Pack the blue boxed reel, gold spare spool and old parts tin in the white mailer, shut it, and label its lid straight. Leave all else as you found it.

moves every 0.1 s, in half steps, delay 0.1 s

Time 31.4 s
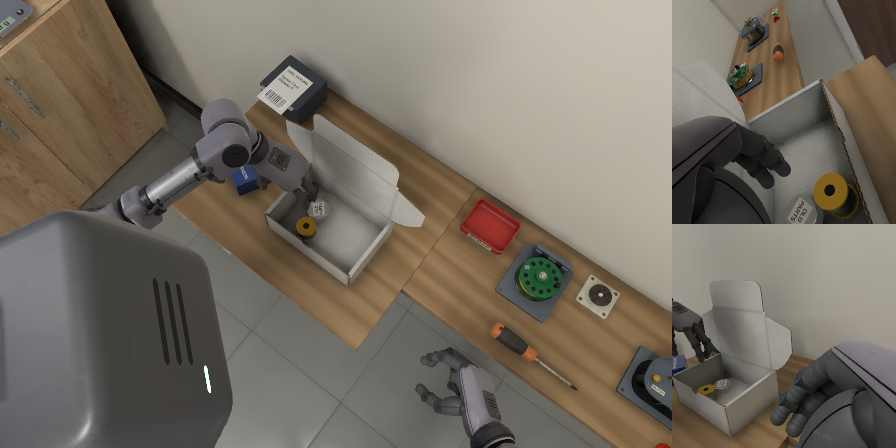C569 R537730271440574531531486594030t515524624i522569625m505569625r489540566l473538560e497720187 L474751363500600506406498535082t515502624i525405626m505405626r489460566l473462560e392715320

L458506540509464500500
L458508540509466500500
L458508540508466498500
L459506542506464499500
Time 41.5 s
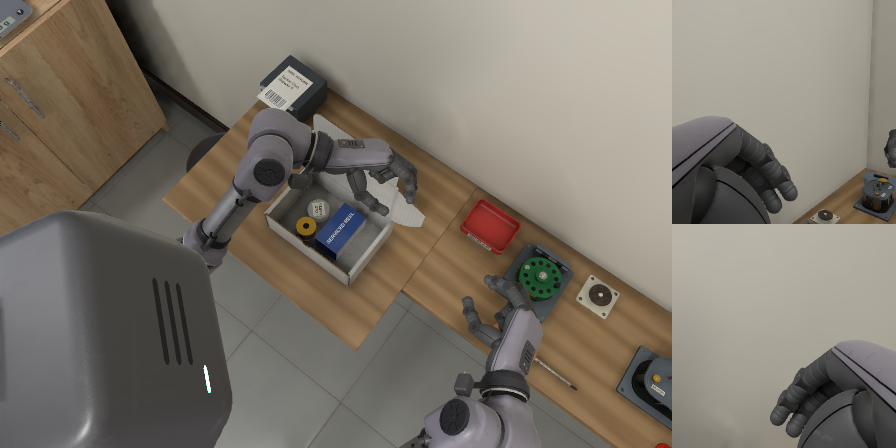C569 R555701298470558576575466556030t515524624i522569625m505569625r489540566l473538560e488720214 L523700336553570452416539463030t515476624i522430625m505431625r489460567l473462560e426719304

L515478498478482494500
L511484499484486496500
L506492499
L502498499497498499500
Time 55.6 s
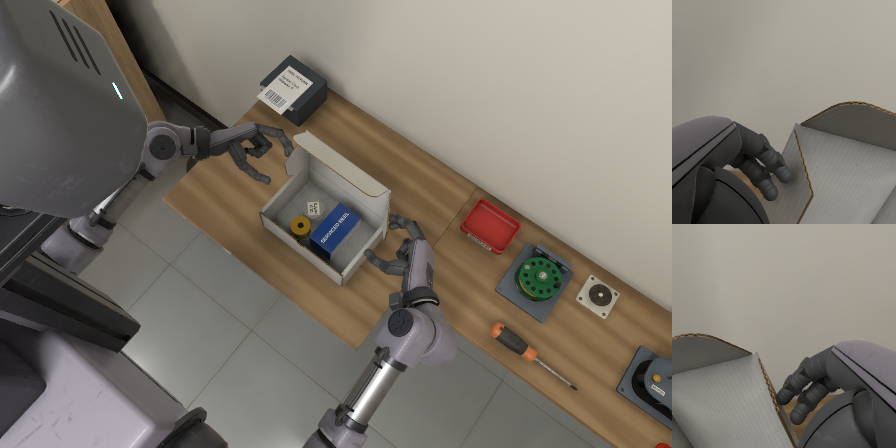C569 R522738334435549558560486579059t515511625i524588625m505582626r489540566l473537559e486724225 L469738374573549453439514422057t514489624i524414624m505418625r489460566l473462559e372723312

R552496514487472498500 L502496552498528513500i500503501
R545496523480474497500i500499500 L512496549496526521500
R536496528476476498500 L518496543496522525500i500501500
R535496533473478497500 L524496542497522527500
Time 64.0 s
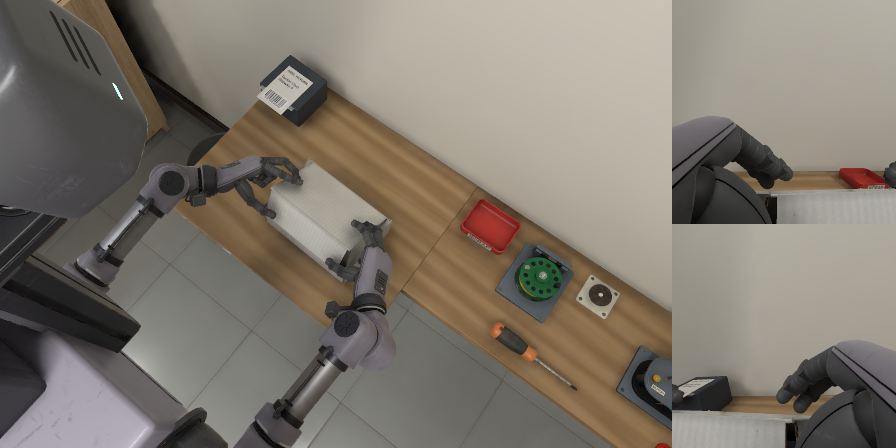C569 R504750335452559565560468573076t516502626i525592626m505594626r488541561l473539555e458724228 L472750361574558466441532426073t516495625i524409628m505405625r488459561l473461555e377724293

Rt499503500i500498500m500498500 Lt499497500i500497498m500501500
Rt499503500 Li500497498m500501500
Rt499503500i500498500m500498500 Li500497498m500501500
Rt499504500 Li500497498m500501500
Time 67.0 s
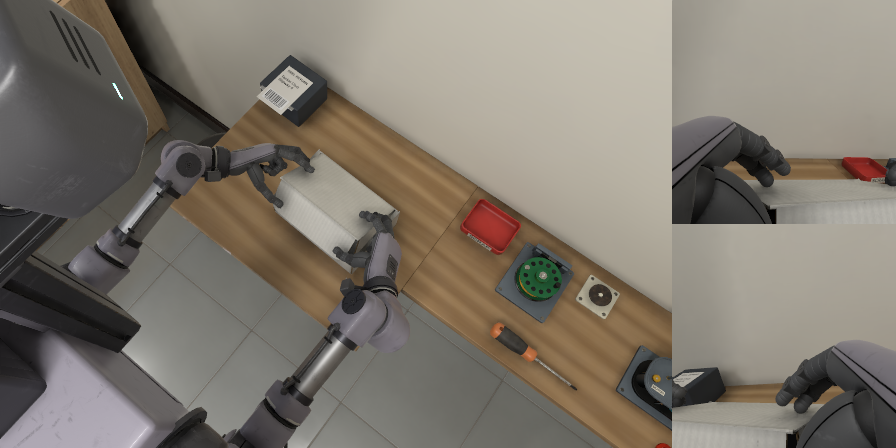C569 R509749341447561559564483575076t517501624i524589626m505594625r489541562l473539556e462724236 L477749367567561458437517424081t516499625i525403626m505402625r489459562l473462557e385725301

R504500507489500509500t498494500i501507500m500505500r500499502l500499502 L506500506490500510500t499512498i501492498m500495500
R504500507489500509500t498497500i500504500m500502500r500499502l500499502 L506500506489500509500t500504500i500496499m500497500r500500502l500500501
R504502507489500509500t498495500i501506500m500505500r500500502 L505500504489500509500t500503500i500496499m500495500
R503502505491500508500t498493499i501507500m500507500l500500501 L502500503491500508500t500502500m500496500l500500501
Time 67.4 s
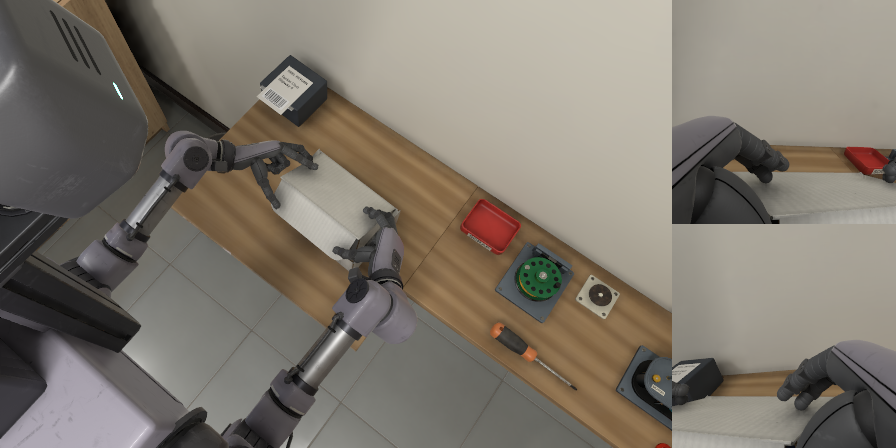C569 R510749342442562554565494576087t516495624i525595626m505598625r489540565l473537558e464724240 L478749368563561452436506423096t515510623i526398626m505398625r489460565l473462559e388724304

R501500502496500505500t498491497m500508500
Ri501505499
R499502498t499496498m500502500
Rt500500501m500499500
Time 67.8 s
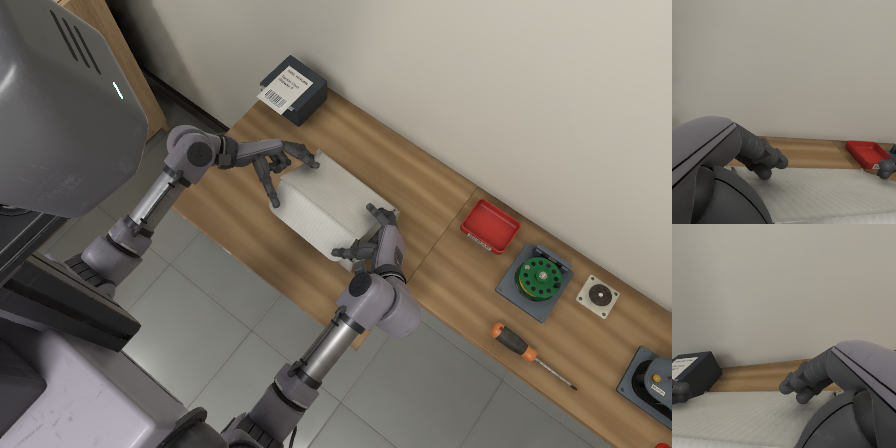C569 R510749342440561551565500576096t515487622i526603625m505606625r489540566l473537559e465724242 L478749369561561450436501423096t515512623i526396625m505394625r489460566l473462560e390724305

Rt501503502
L500500500
Rt501504501 L494482506t499499501
L486460512500502500500t499495501i500501500m500501500
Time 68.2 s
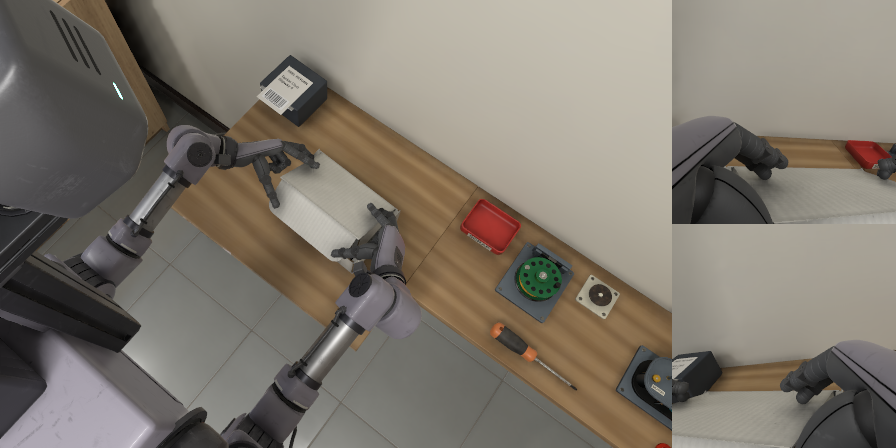C569 R510749342440562551565500576096t515486622i526605625m505606625r489540566l473537559e465724242 L478749369561561450436501423096t516513623i526396625m505394625r489460566l473462560e390724305

Rt500503501 L494442529502502503500t500499500i500504500m500504500
Rt500503501 L513438543504500507500i500504500m500505500
Rt500504501 L544450553507500508500t500502500i500500499m500505500
L571472556508500509500t500494502i501495499m500501500
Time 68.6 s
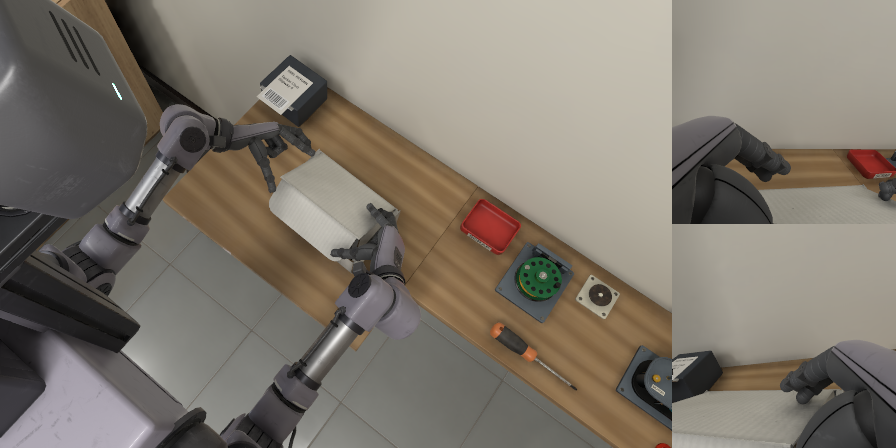C569 R510749342440561551565500576096t515487623i526605625m505606625r489540566l473537559e465724241 L477740373559563450435500424096t515510623i525402627m505396625r489460566l473462560e391723311

L591498547509500511500t500497501i501492498m500501500
Rt499504501 L598520531510500510500t500496501i500496498m500501500
L599536517509500508500t500496501i500498499m500503500
L595544510508500509500t500500499i500499500m500501500
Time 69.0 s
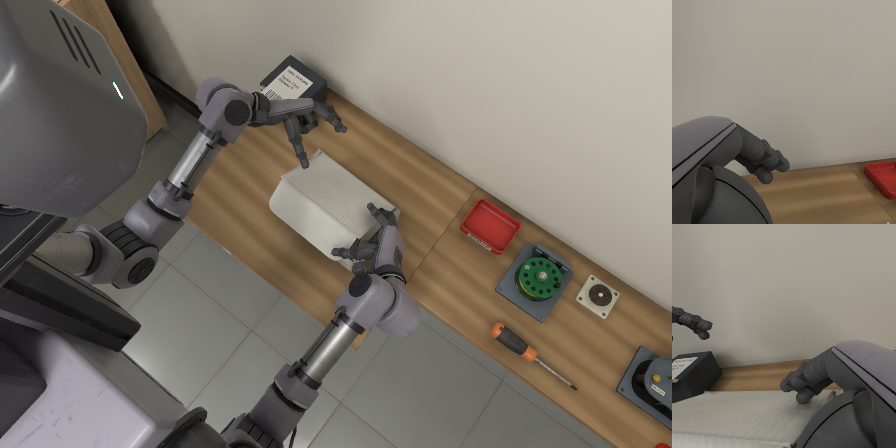C569 R510749342440562551565500576096t516488623i526605625m505606625r489540566l473537559e465724242 L495737384554571454435500424093t515507625i525399626m505399625r489460566l473462560e411717320

L596548507508498509500t500500499i500501500
L596548507509498508500t500496501i500504501m500503500l500500499
L588552505508498507500t500501500i500502500m500499500l500501500
Rt499504501 L574556504507498505500t500501500m500499500
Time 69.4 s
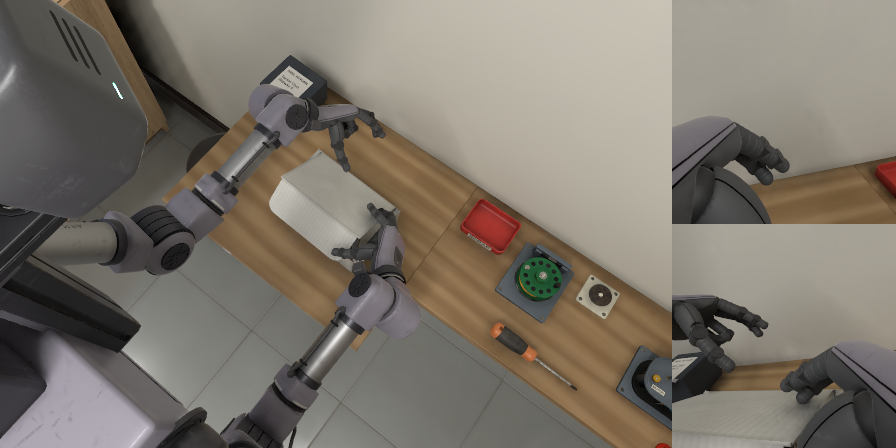C569 R510749342440562551565500576096t515488623i526605625m505606625r489540566l473537559e465724242 L516747387549576458435500424089t515505625i525401626m505401625r489460566l473462559e428708324

L550558499505498504500
L529556495
Rt499504500 L510552494l500499500
L502544496
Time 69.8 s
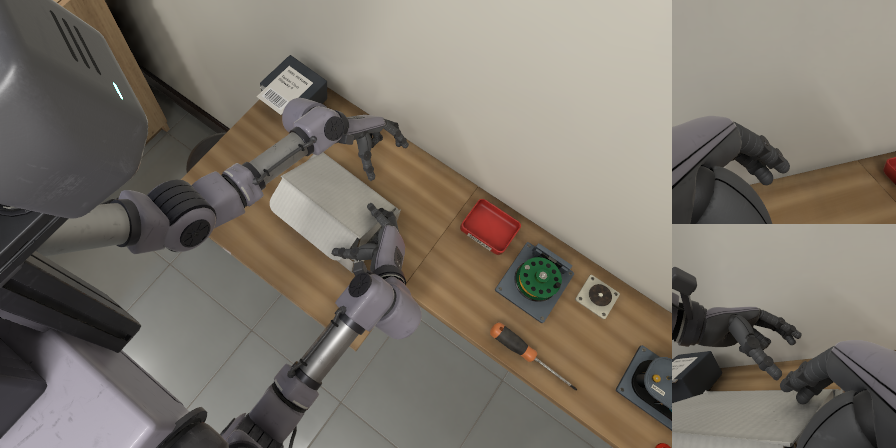C569 R510749342440562551565500576096t515489623i526605625m505606625r489540566l473537559e465724242 L528759387547579460435500424090t515506625i525401626m505401625r489460566l473463560e437699330

L501526497
Rt500503501 L502510499
Rt500503501 L500502500
hold
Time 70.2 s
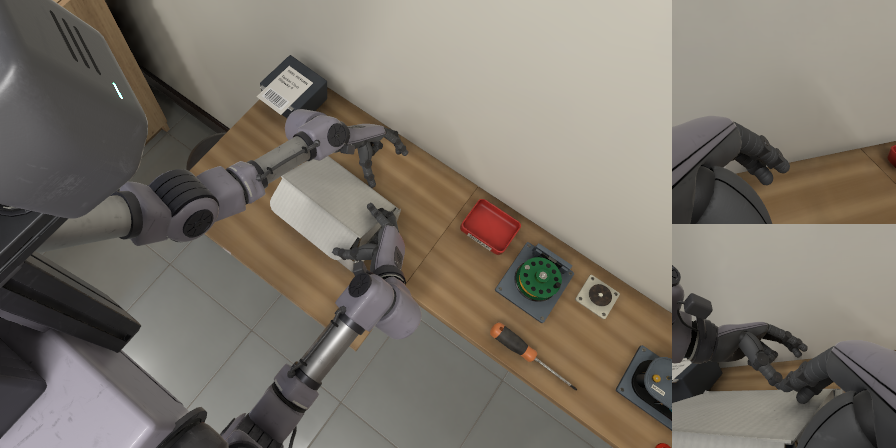C569 R510749342440561551565500576096t515490623i526605625m505606625r489540566l473537559e465724242 L528765386547579460436500424090t515506625i525401626m505401625r489460566l473462560e438696333

hold
hold
Rm500499500
hold
hold
hold
hold
Rm500499500
hold
hold
hold
hold
Rt500503501
hold
hold
Rt500502500m500499500
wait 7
R501502502503500498500t500507503i500497501m500494501 L498500497
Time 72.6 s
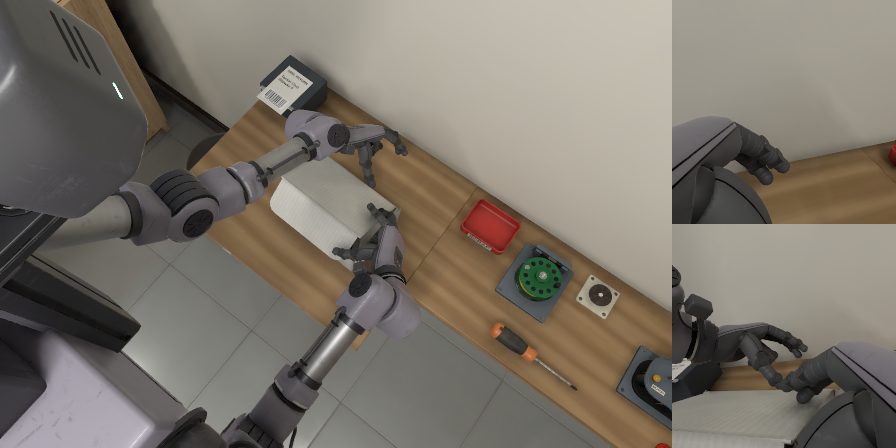C569 R510749342440561551565500576096t515491623i526605625m505606625r489540566l473537559e465724242 L528765386547579460436500423090t515506625i525401626m505401625r489460566l473462560e438696333

R501502502504498495500t500509503i500498500m500498500 L494500494
R501502502506500494500t500506502i500496501m500501500 L493500492
R499502503508500493500t499505501i500499500m500498500 L496500493
R499502503509500492500t500509502i500498501m500496501r500500498l500500499 L498500497
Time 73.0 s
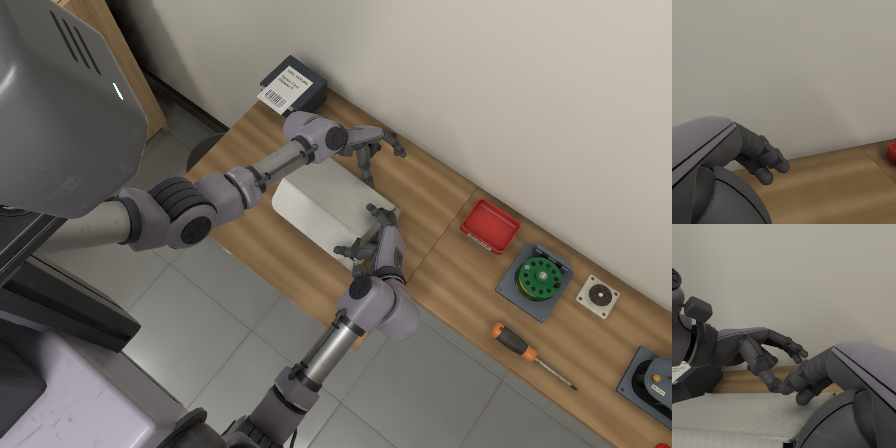C569 R510750342442562553564495576095t516494625i526601625m505604625r489540566l473537559e465724241 L527765385547579461436500423089t515504625i525401626m505401625r489460566l473462560e437698331

R501502502509500492500t500509501r500500497l500500498
R501502502509500492500r500500497l500500498 L499502498t500503499
R502502503509502492500m500499500r500500497l500500498
R502502503509502492500r500501498l500501498 Lt500504499
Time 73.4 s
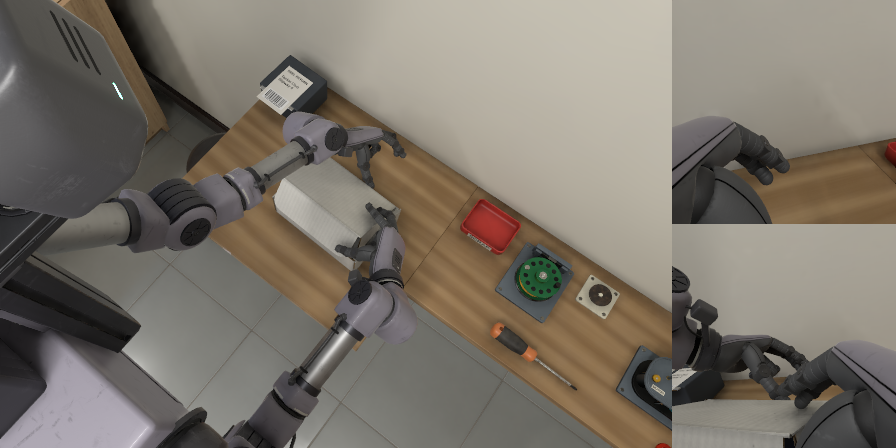C569 R510750343444561556563487576088t515497625i525600626m505600626r489540563l473538557e465724239 L527765385547579460436500423087t515503625i525401626m505401625r489460566l473462560e437699330

R501502502509500492500t500506501i500499500 Lt500505499
R501502502511500491500m500499500
R502502503509500492500 Lt500506499
R502504503509500492500t499506500
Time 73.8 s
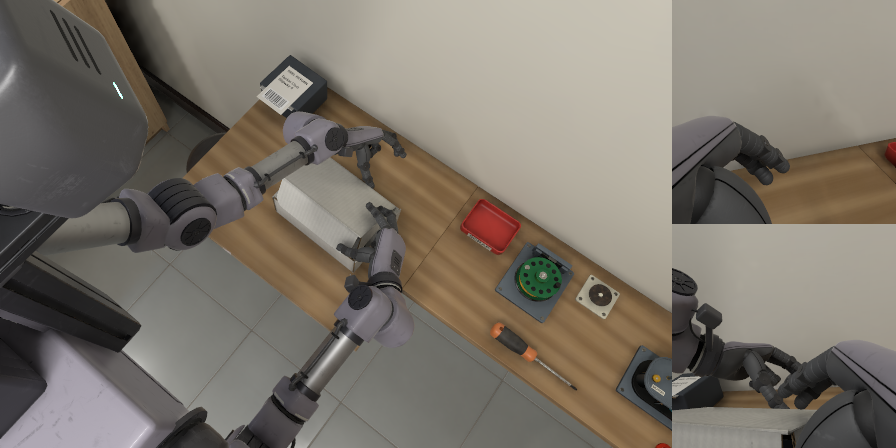C569 R511750343448560561563478575085t516499625i525599626m505599626r488541561l473538556e464724237 L527765385547579460436500423088t515503625i525401626m505401625r489460566l473462560e437699330

R503504505509502492500i500499500 Lt501506499
R502504503509502492500m500499499 Lt501507498
R502504503509500492500t499507500i500498500m500497499
R502504503506500494500t499509500i500497500m500496499r500500499l500500499
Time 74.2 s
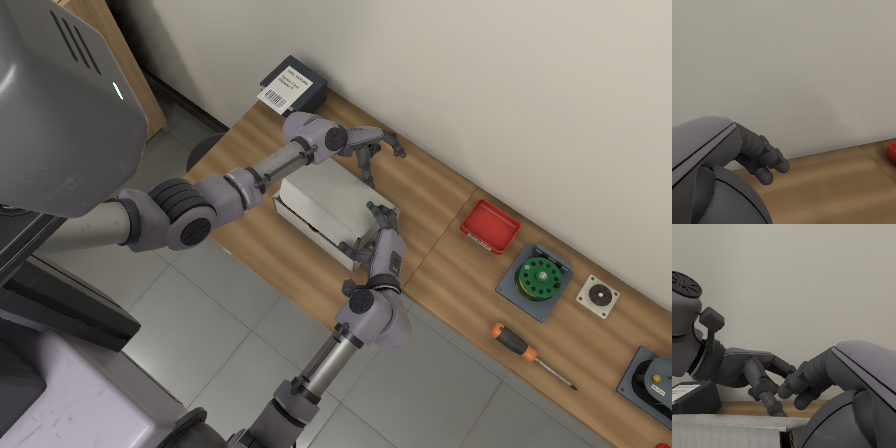C569 R511751344452559565561470573082t517501625i525598626m505598626r488541561l473538556e465724236 L527765385547579460436500423088t515504625i525401626m505401625r489460566l473462560e437699330

R501502502t499510500i500496500m500495500 Lt500508498
Rt499511500i500495500m500495500r500500499
Rt499512500i500494500m500494500r500500499l500501499
Rt499514499i500494500m500494500r500501498l500501499 Lt500509498
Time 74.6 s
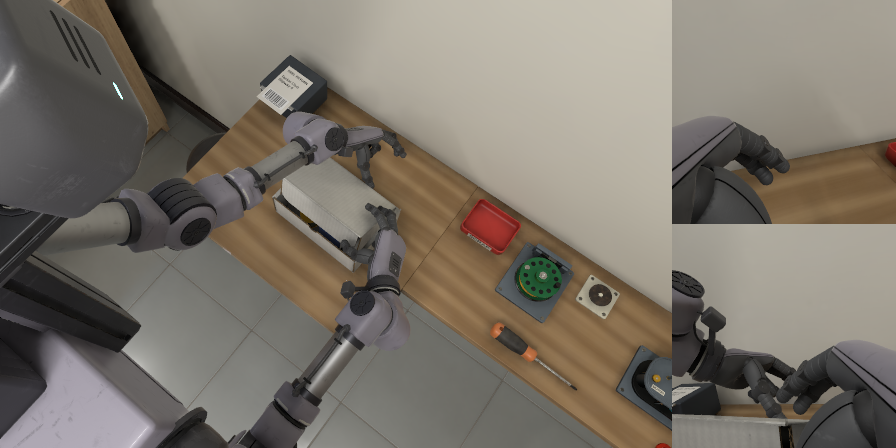C569 R512751344453558566561468572070t517507625i525592626m505592625r488541560l473538555e465724235 L527765385547579461436500423088t515504625i525401626m505401625r489460566l473462560e437699330

Rt499514499i500494500m500493500l500501498
Rt499515498i500493499m500493499
R500502500503500498500t499507499i500496499m500495499r500501498l500501498 Lt501508498
R499506498506500494500t499500500i500500499m500498500
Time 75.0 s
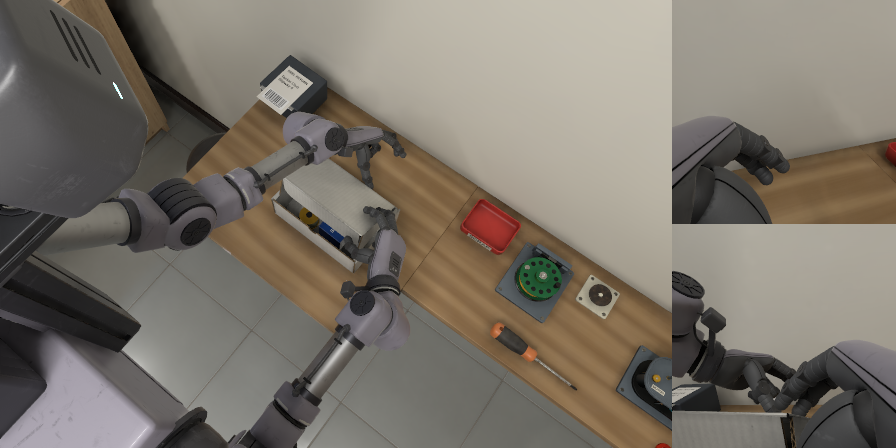C569 R512751344453558566561467572053t516517624i524583626m505587625r488542558l472540553e465724235 L527765385547579461436500423091t514507624i525401626m505401625r489460566l473462560e437699330

R498510497508500493500t499496500i500503500m500500501r500499500l500499500
R495514496508500493500t499496500i500503500r500499502l500499502
R495516496508500493500i500502500r500499503l500499503 Lt502505498
R495516496509500492500t499500500i500502500m500500499r500499504l500499503
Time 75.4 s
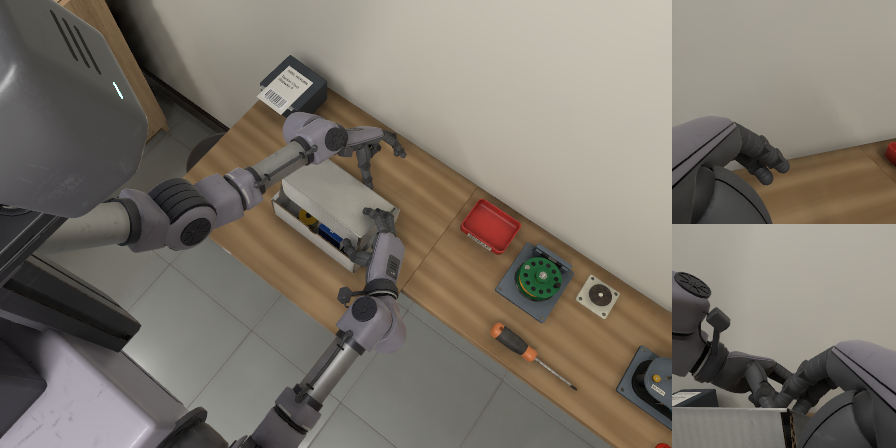C569 R511753344456556570559460570060t517512624i524586625m505587625r488542558l472539553e466724233 L527765385547579461436500423092t514507624i525401626m505401625r489460566l473462560e437699330

R495512496503500498500i500501500m500500499r500500501l500500501
R494506494489498509500t500501500i500499500m500499500r500500498l500500498
R493504492479498516500t501500500i500501500m500500501 Lt501505499
R493506492475498521500t501500500m500499501r500500498
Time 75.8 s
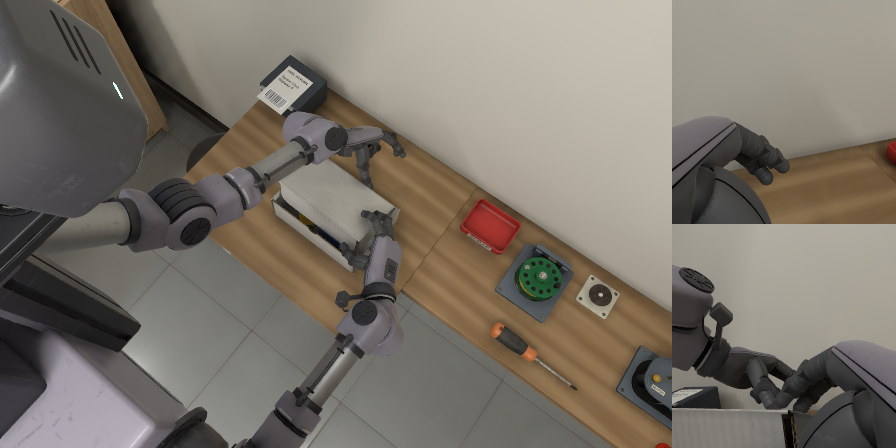C569 R510754343454557568559462571065t516509624i524586625m505591625r488541559l473539554e466724232 L527765385547579460436500424091t515507624i525401626m505401625r489460566l473462560e437699330

R493510492473500522500t500501500i500502500m500499500 Lt501504499
R494512494473500522500t500501500i500502500m500498500 Lt501503499
R495514496475500521500t499496500i500505500m500501500r500500501l500500501
R495516496476500518500t499494500i500503500m500501501r500499504l500499504
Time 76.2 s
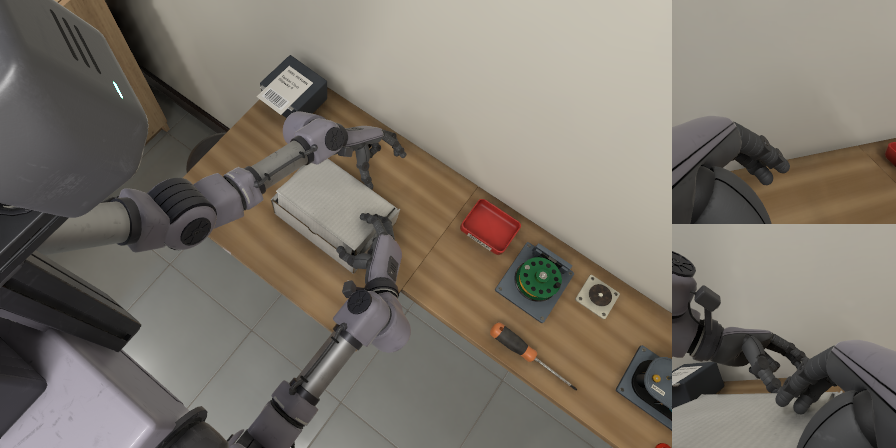C569 R509755341447560560563481576067t517508624i524588625m505593625r488541558l473539553e464724235 L527765385547579460436500424092t515507624i525401626m505401625r489460566l473462560e437699330

R496514498481500515500i500501500r500499506l500499505
R497512499486500512500r500499505l500499504 Lt501502500
R497514499491500508500t499499500r500500504l500500503
R497514499l500500502
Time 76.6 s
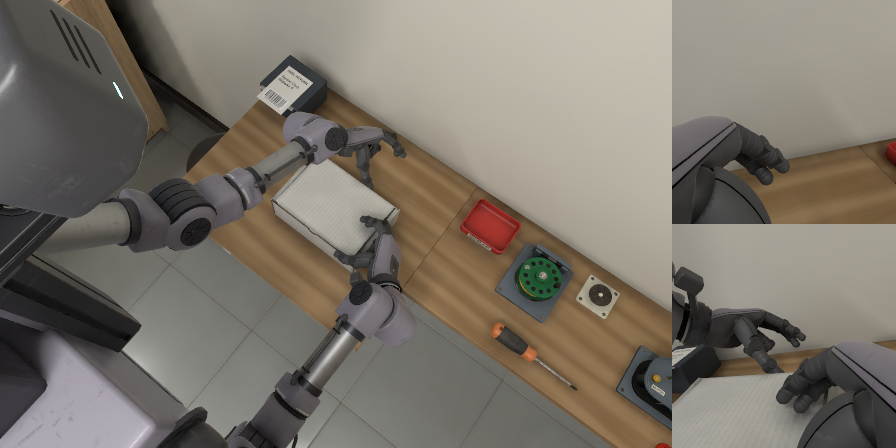C569 R509757341440561552564497577075t516503624i525591625m505595625r489540563l473538557e465724239 L527765385547579460436500424092t515507624i525401626m505401625r489460566l473462560e437699330

R496514498 Lt501501500
R496510498
R496510498 Lt500501500
hold
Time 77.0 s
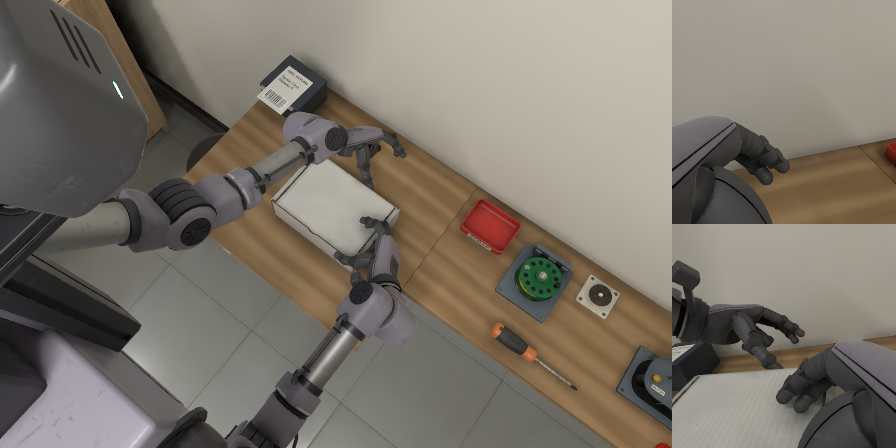C569 R509758341440561552564498577075t515502624i525591625m505594625r489540566l473538559e466724239 L527765385547579460436500423092t516507624i525401626m505401625r489460566l473462560e437699330

R496510498 Lt499500500
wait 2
R498488497 L499476503t500499500
R501464493495498503500t500503500i500499500m500498500 L499452510502500499500t500498500i500501500m500502500
R518442478497496499500t500506500i500495500m500496500 L476444523510500494500t500495500i500504500m500505500
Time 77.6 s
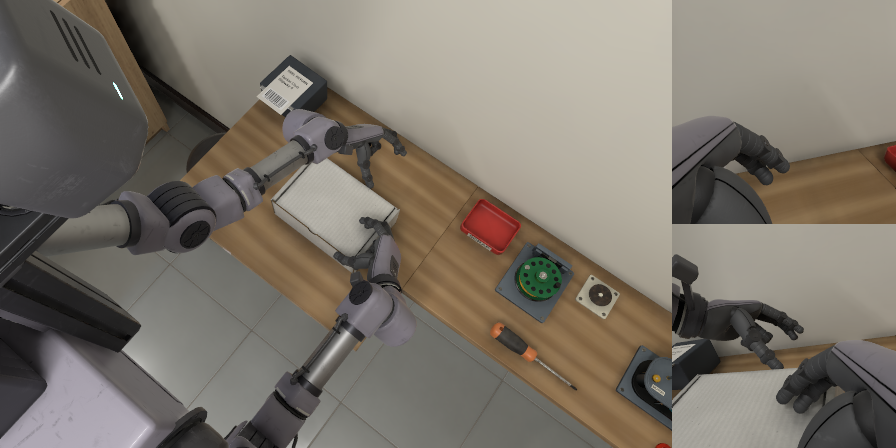C569 R509758340440561551564499577075t515502624i525591625m505594626r489540566l473538559e465724239 L527763385547579460436500423091t515507624i525401626m505401625r489460566l473462560e436700329

R536436461499492494500m500495500 L451446539520500486500t500492500i499508500m500508500
R550446442501488490500t500505500i500495500m500495500 L426458547524498482500t500490500i499509500m500510500
R558458432501486490500t500505500i500495500m500495500 L417470548528498480500t500489500i499510500m500511500
R564462427501484490500t500505500i500495500m500495500 L410478551529498479500t500489500i499510500m500511500
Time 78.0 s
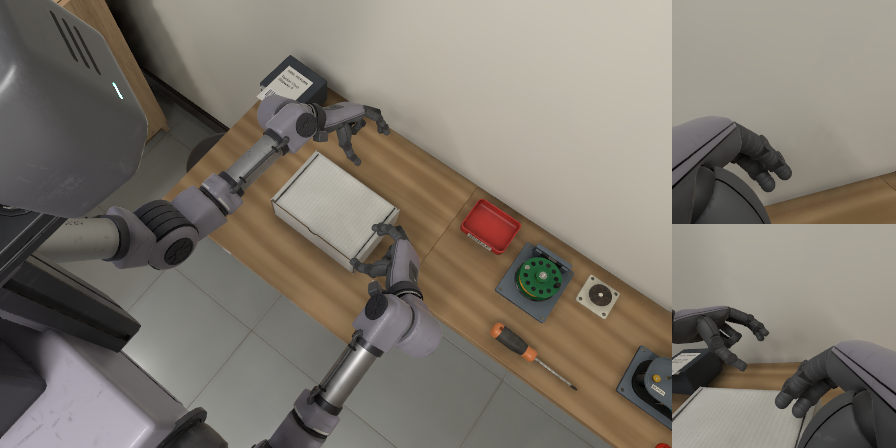C569 R515746333440564547560497580065t515508624i524586625m505589626r489540566l473538559e473725232 L518752393554579470437514424074t515498624i525409626m505409625r489460566l473462560e428708325

R564462427501484490500t500505500i500495500m500495500 L408484552529498479500t500489500i499510500m500511500
R561462429503484489500t500504500i500495500m500495500 L404494550528500480500t500489500i499510500m500511500
R562464430503486489500t500504500i500495500m500495500 L402504547526500481500t500490500i499511500m500511500
R562464430503486489500t500504500i500495500m500495500 L400516543524498482500t500491500i499506500m500505500
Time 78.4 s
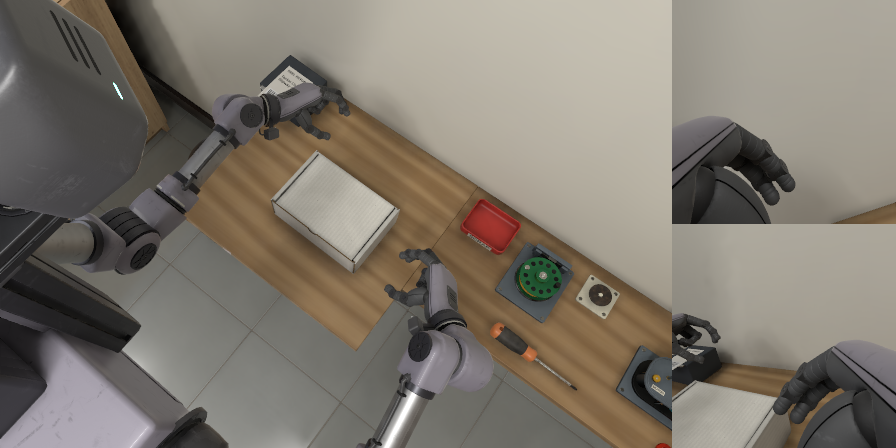C569 R529738317440569541549491586052t515514624i523580625m505583626r489540566l473538559e497719211 L499748404565575488442539429047t515485625i523421626m505423625r489460566l473462560e409716325

R558466432501486490500i500495500m500495500 L401526540523498484500t500497500i499506500m500505500
R547472445500490491500t500503500i500495500m500494500 L402534535522498485500t500497500
R534480462501492493500t500503500i500495500m500494500 L401540533518498487500i500503499
R515492482t500504500i500495500m500494500 L407542530515500487500t500492499i500505499m500504499r500500499l500500498
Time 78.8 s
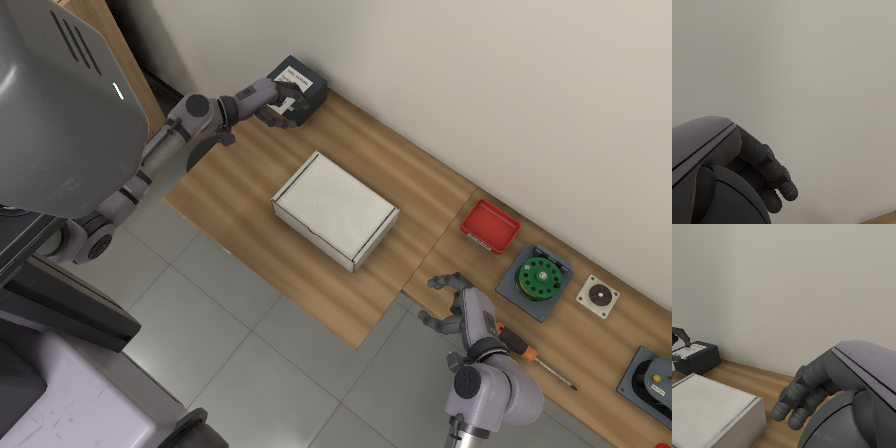C569 R541731303442573536540487591042t515518624i523573625m505576626r489540566l473538559e518703193 L478753412574568501448558437032t515477625i523430626m505431625r489460566l473462560e388718330

Rt500504500i499495500m500494500 L411540530515500487500t500498500i500501500m500501500r500500501l500501500
Rt500504500i499495500m500494500 L429528524515498489500r500500501
Rt500504500i499495500m500494500 L450518517509498492500m500498500l500500501
Rt500504500i499494500m500494500 L476510507504500495500i500499500m500499500
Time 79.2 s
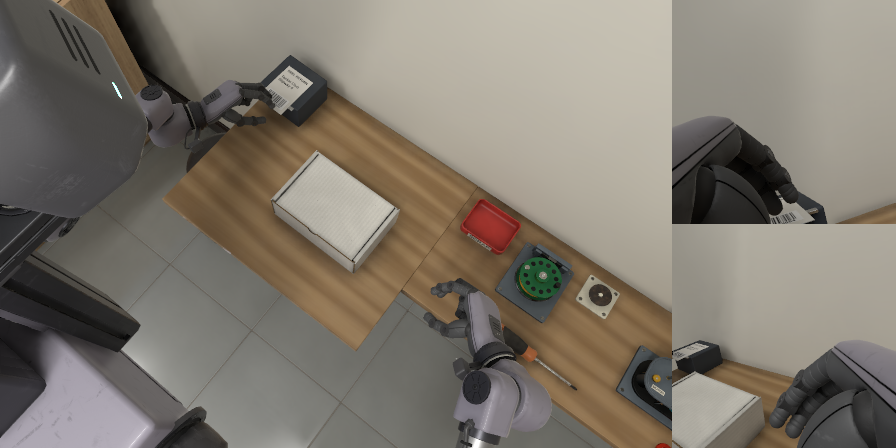C569 R543730301442574535538486591031t515522624i522567626m505568626r489540566l473538559e521699191 L459761418579561510454569444026t515474624i522433625m505433625r489460566l473463559e375714338

Rt500504500i499494500m500494500 L495504503
Rt500504500i499494500m500494500
Rt500504500i499494500m500494500 L502500499
Rt500505500i499494500m500494500
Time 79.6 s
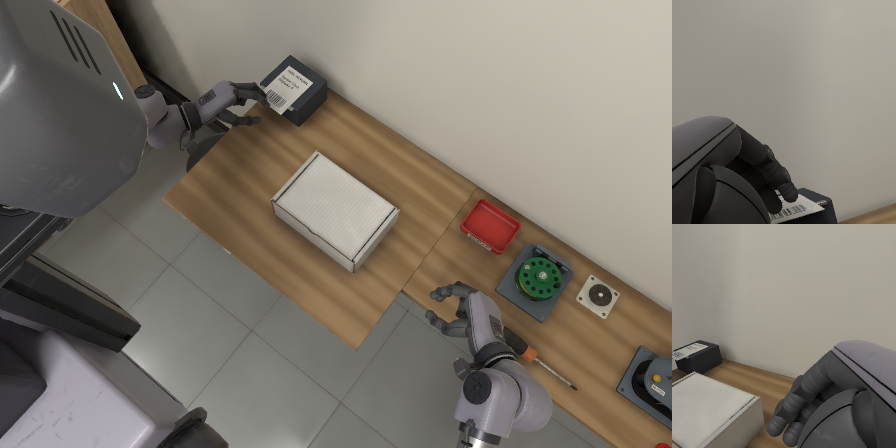C569 R543730301442574535538486591019t515527624i522560626m505561626r489540566l473538559e521699191 L456762420580559511455571445028t515474625i522432625m505432625r489460566l473462560e374713341

Rt500505500i499494499m500494499
Rt500505500i499494499m500494499
Rt500505500m500495500 L507500508
Rt500505500i500498500 L517500518
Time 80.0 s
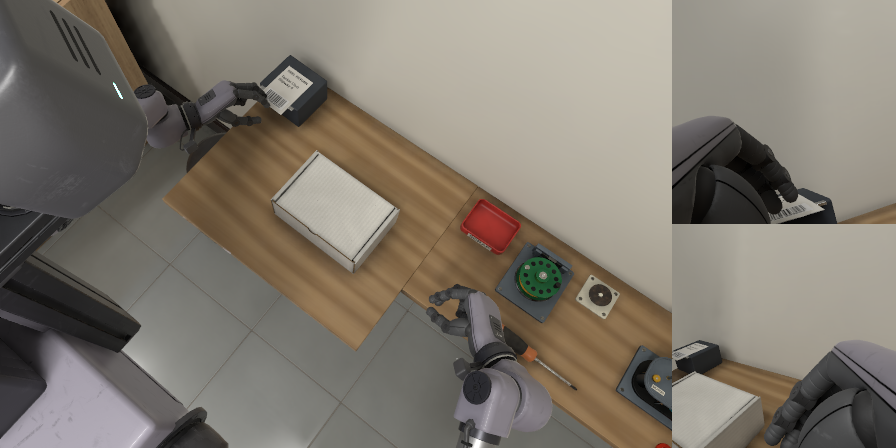C569 R543730301442574535538486591004t515533624i521551625m505552625r489540566l473538559e521699191 L456762420580559511455571445028t515474625i522432625m505432625r489460566l473462560e374713341

Rt500505500 L523498524
Rt500505500 L523500524500502500500t500498500i500502500m500501500
Rt500505500 L518502524t500494500i500505500m500505500
Rt500502500 L517500522i500505500
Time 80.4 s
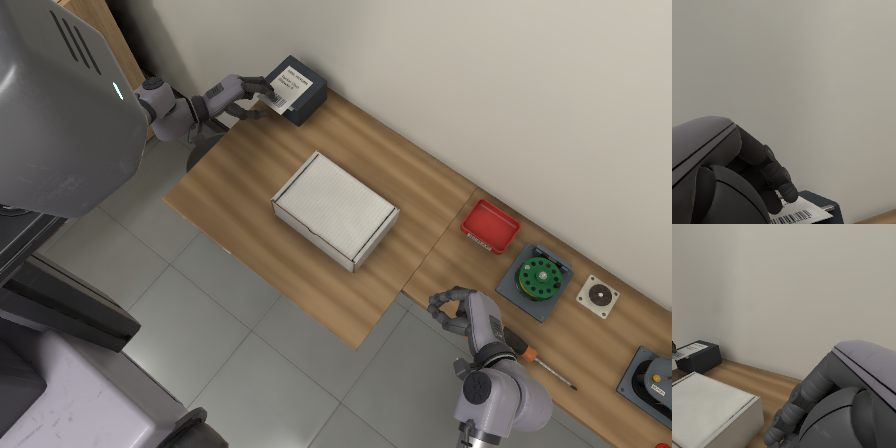C569 R543730301442574535538486591000t515539625i521551625m505550626r489540566l473538559e521699191 L461762424580559510455571446026t515473625i522433625m505432625r489460566l473462560e381710346

Rt500508497i500496498m500497498r500500499l500500499 L512498514t500495500i499505500m500505500
Rt501514494i499492497m500494496r500500497l500500497 Lt500495500i499505500m500505500
Rt502516494i499491497m500493496 Lt500495500i499506500m500505500
Rt501506498i500496499m500498499r500500497l500500498 Lt500495500i499506500m500505500
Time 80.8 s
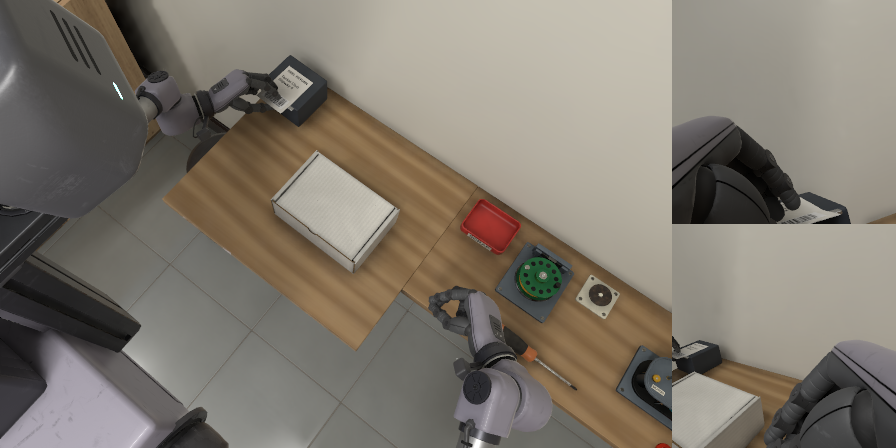C569 R543730301442574535538486591000t515542624i521551625m505549624r489540564l473538557e521699191 L463762427580559510455571446012t515466625i522439626m505439625r489460566l473462560e385707350

Rt501502499i500497499m500500501r500500497l500500498 Lt500495500i499506500m500505500
Ri500498499l500500498 Lt500495500i499506500m500500499
Rt500503499r500501498l500501498 Lt500497499i500502499m500502499
Rt500503499m500499499 Lt500492497i500503498m500505498r500500498l500500499
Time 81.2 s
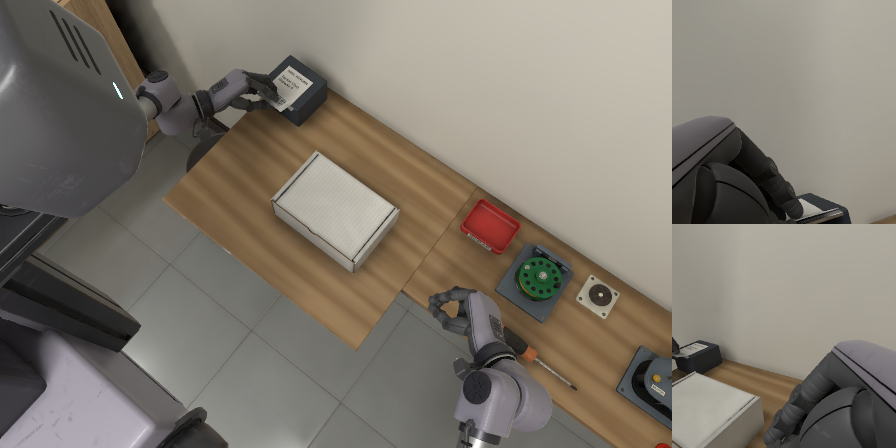C569 R543730301442574535538486591000t515541624i521551625m505549625r489541561l473538555e521699191 L463762427580559510455571446003t515462625i521446626m505442626r489460566l473462560e385707350

Lt501487495i500506497m500509497r500500497l500500497
Rr500500501 Lt501486494i499507497m500510496r500500497
Rl500500501 L500498500i499508497m500510496r500500497l500500497
L500490500r500500497l500500498
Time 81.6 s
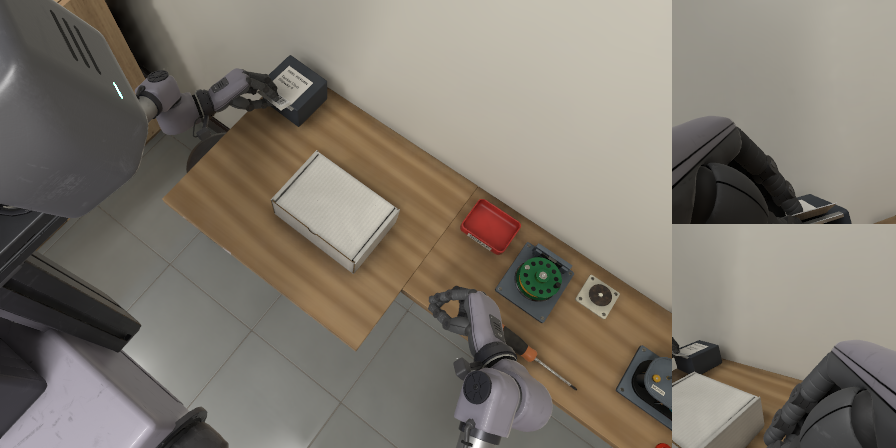C569 R543730301442574535538486591000t515540624i521551625m505549625r488541560l473539554e521699191 L463761427580559510455571446000t515458623i521447625m505443625r489460563l473462557e385707350

Rt501504499i500497499 L500482500i499509497r500500497l500500498
L500478500r500500497l500500498
L501478502r500499497l500499498
L503476505t501494498i500506497m500502498l500499498
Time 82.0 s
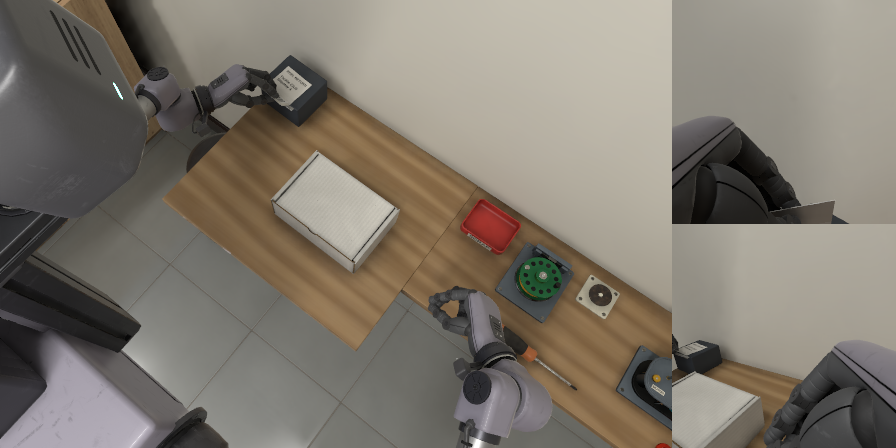C569 R543730301442574535538486591000t515541624i521551625m505549625r488541561l473539555e521699191 L463758427580559510454571446000t515457623i521447625m505446624r489460560l473462554e383709348

L507474508502500499500r500499497l500499498
L507472508r500499498l500499498
L506470506m500503499
L506468506
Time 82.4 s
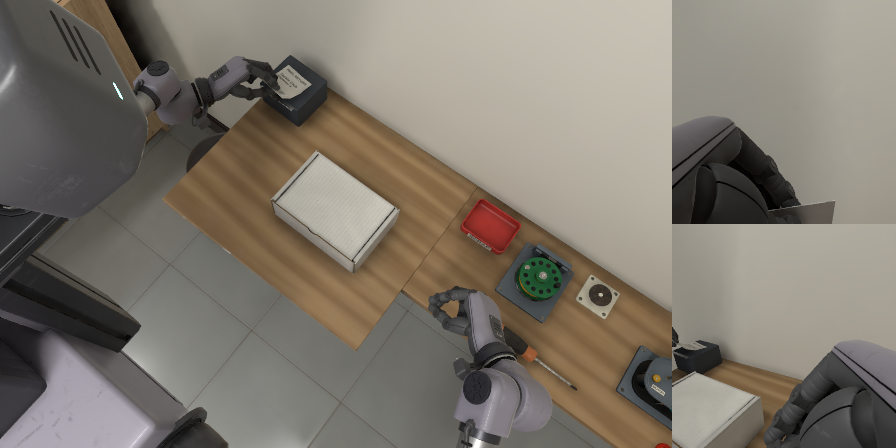C569 R543730301442574535538486591000t515541624i521551625m505549625r488541561l473539555e521699191 L464753429580559510455571446000t515458623i521447625m505445624r488458557l473461552e381709347

L505464504
L500458500
L490454490
L482456480
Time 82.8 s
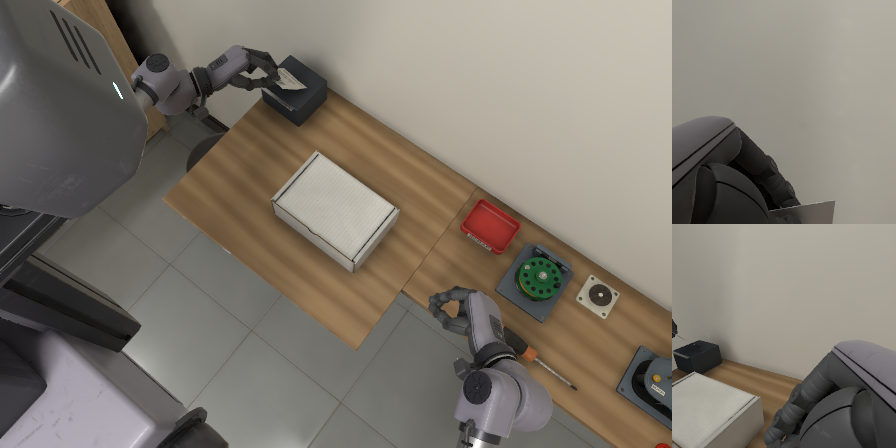C569 R543730301442574535538486591000t515541624i521551625m505549625r488541561l473539555e521699191 L465745429580559510455571446000t515458623i521447625m505445624r488458556l472461551e379710345

L480460477
Rt500503499i500498499 L483466478
L489478485
L496492493
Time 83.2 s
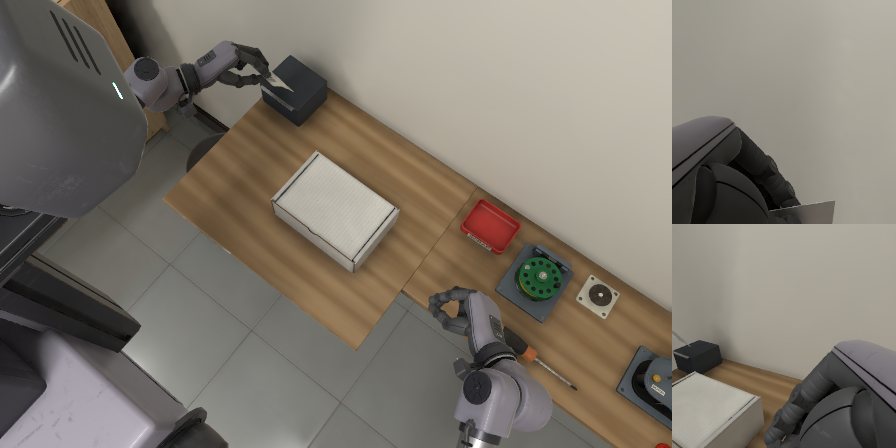C569 R543730301442574535538486591000t515541624i521551625m505549625r488541561l473539555e521699191 L461736425580559510455571446000t515458623i521447625m505445624r488458556l472461551e370712340

Rt501504499i500497499
hold
hold
R500490500e500490500 L500490500e501490502
R500474500e500474500 L500474500e501474502
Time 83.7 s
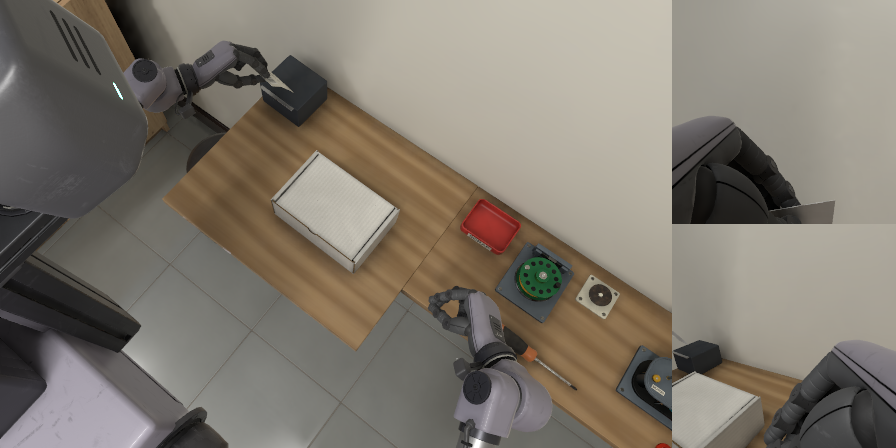C569 R543730301442574535538486591000t515541624i521551625m505549625r488541561l473539555e521699191 L461735424580559510455571446000t515458623i521447625m505445624r488458556l472461551e369713339

R500460500e502460499 L500460500e500460500
R500452500e503452498 L500452500e498456501
R500448500e505450497 L500450500e498456501
R500454500e502456499 L500454500e500458500
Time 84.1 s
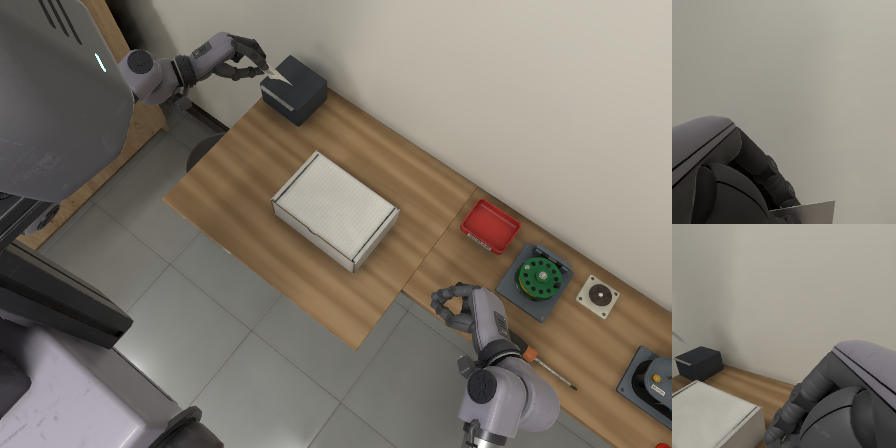C569 R543723301442574535538486591000t515541624i521551625m505549625r488541561l473539555e521691191 L461729424580559510455571446000t515458623i521447625m505445624r488458556l472461551e369705339

R500466500e495464503 L500466500e503458501
R500486500e493480504 L500484500e503472501
L500496500
Rt500503499 Lt502494498r500499499l500499500
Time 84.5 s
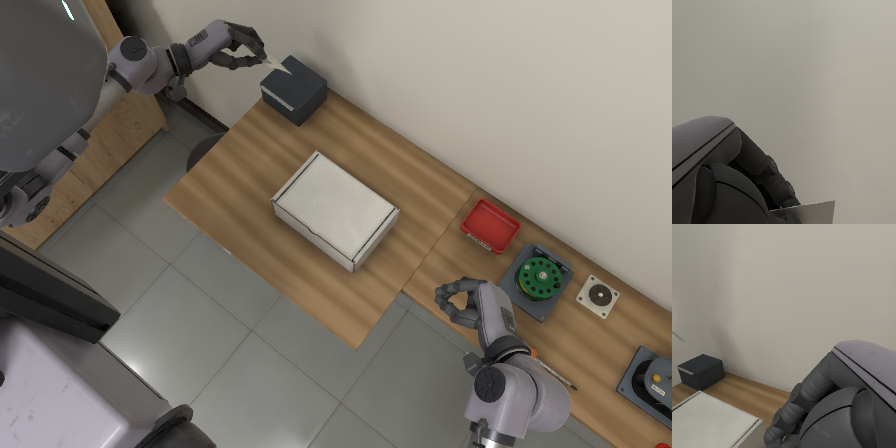C569 R543714301443574535538486591000t515541624i521551625m505549625r488541561l473539555e521683191 L461720424580559511455571446000t515458623i521447625m505445624r488458556l472461551e369697339

hold
hold
R490508522503498498500 L510506481
R476518546509496495500t501504499 L522512458502498496500
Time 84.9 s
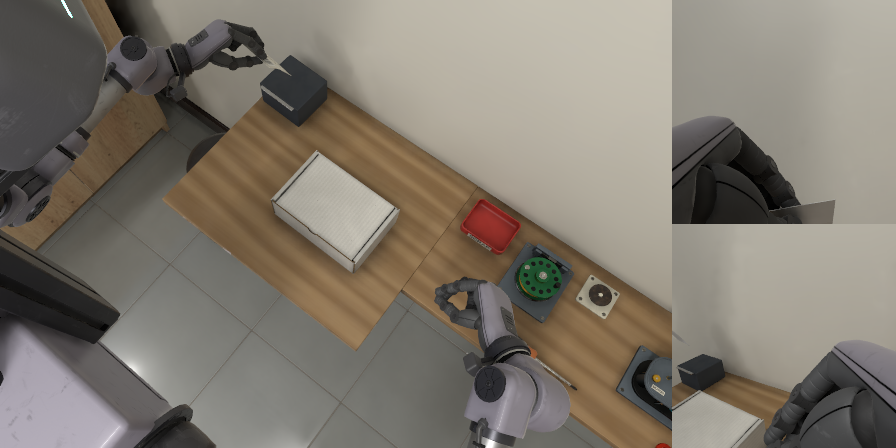C569 R543715301442574535538486591000t515541624i521551625m505549625r488541561l473539555e521684191 L461720424580559510455571446000t516458623i521447625m505446624r488457555l472460551e369697339

R461530568515492489500 L534520435503498494500
R454536581518490487500 L540524420502498492500
R452536589518490487500 L545526412504496491500
R450538590518490487500t500503499 L546526411504496491500
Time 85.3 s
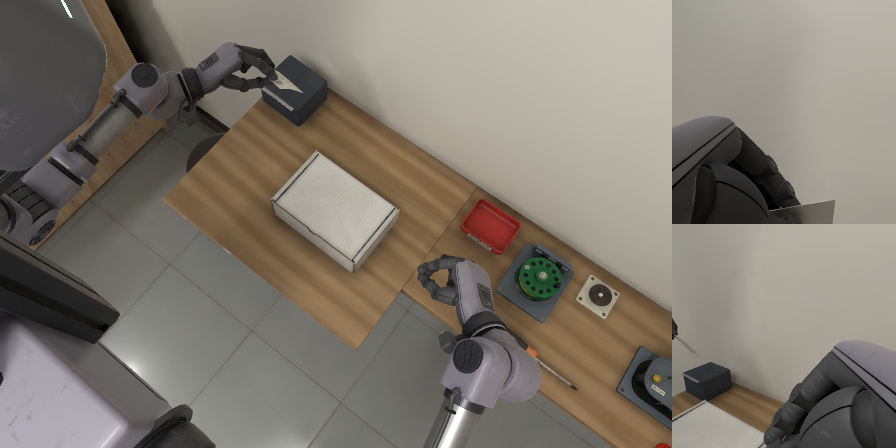C569 R536720314445573540532475591000t515541624i521551625m505549625r488541561l473539555e508698207 L467724412582556513458574447000t516458623i521447625m505446624r488457555l472460551e371703329

R450538590520490486500 L548526411504496491500
R452538589519492485500 L548526411504498491500
R452540589517492486500 L548528411504498491500
R450540590518490487500 L546528411505498493500t501494498i499507497m500504498
